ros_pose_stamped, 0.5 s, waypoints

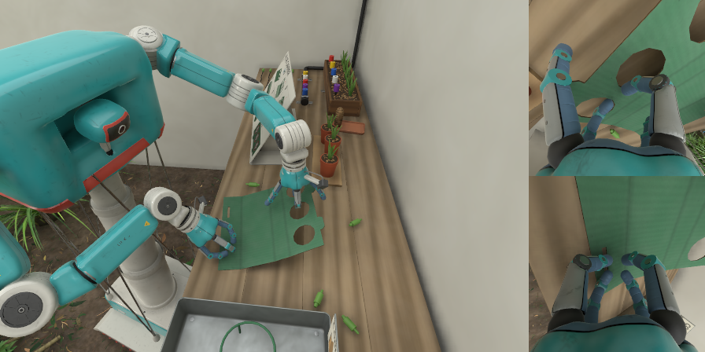R 447 -25 19, 55 27 -79, 81 -39 44, 21, tips 0 -17 123, 18 0 123, 0 17 123, -18 0 123. L 567 164 65, 9 4 -100, 45 -89 1, 20, tips 0 17 111, 76 0 122, 0 -16 111, -82 0 119. Camera 728 -400 656, -32 69 -65, 91 41 -1
right_pose: {position: {x: 0.4475, y: -0.0250, z: 0.0195}, orientation: {x: 0.769, y: 0.551, z: 0.319, w: 0.054}}
right_gripper: {position: 0.0211}
right_thumb: {thumb_x: 0.0000, thumb_y: -0.0172, thumb_z: 0.1227}
right_index: {index_x: 0.0178, index_y: 0.0000, index_z: 0.1231}
right_middle: {middle_x: 0.0000, middle_y: 0.0173, middle_z: 0.1230}
right_ring: {ring_x: -0.0177, ring_y: 0.0000, ring_z: 0.1229}
left_pose: {position: {x: 0.5666, y: 0.1638, z: 0.0653}, orientation: {x: -0.971, y: -0.233, z: -0.049, w: 0.008}}
left_gripper: {position: 0.0200}
left_thumb: {thumb_x: 0.0000, thumb_y: 0.0169, thumb_z: 0.1112}
left_index: {index_x: 0.0760, index_y: 0.0000, index_z: 0.1216}
left_middle: {middle_x: 0.0000, middle_y: -0.0165, middle_z: 0.1106}
left_ring: {ring_x: -0.0822, ring_y: 0.0000, ring_z: 0.1193}

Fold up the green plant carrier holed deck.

right_pose: {position: {x: 0.4470, y: -0.0260, z: 0.0121}, orientation: {x: 0.770, y: 0.551, z: 0.315, w: 0.056}}
right_gripper: {position: 0.0363}
right_thumb: {thumb_x: 0.0000, thumb_y: -0.0319, thumb_z: 0.1273}
right_index: {index_x: 0.0181, index_y: 0.0000, index_z: 0.1234}
right_middle: {middle_x: 0.0000, middle_y: 0.0182, middle_z: 0.1235}
right_ring: {ring_x: -0.0276, ring_y: 0.0000, ring_z: 0.1268}
left_pose: {position: {x: 0.5440, y: 0.1520, z: 0.1102}, orientation: {x: -0.969, y: -0.232, z: -0.083, w: 0.015}}
left_gripper: {position: 0.0053}
left_thumb: {thumb_x: 0.0000, thumb_y: 0.0111, thumb_z: 0.1075}
left_index: {index_x: 0.0752, index_y: 0.0000, index_z: 0.1219}
left_middle: {middle_x: 0.0000, middle_y: -0.0087, middle_z: 0.1059}
left_ring: {ring_x: -0.0848, ring_y: 0.0000, ring_z: 0.1174}
